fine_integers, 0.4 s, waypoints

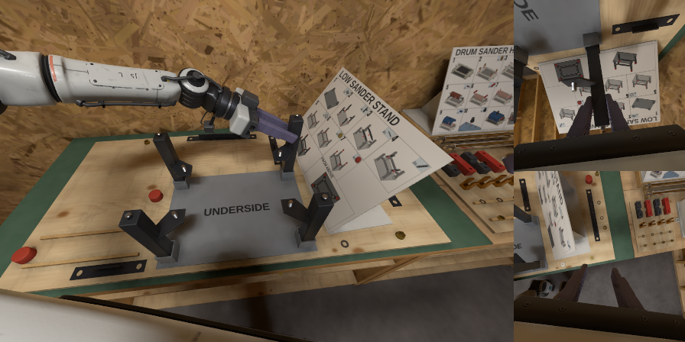R 377 -349 323, 23 -8 -97, -6 -100 7, 54. L 561 -12 197, 22 -84 -50, 97 25 0, 30. Base. Head 9 49. Camera 147 12 507, 65 10 -75, 15 -99 0
37735,-34863,32276,30446,-827,3617,5355,56137,-1191,19680,13441,17423,-7721,2957,0,0,0,1554,8528

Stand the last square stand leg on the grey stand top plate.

37708,-34856,32296,30445,-827,3621,5355,56218,-1140,18824,13431,17353,-7641,0,1,4,3,1554,8527
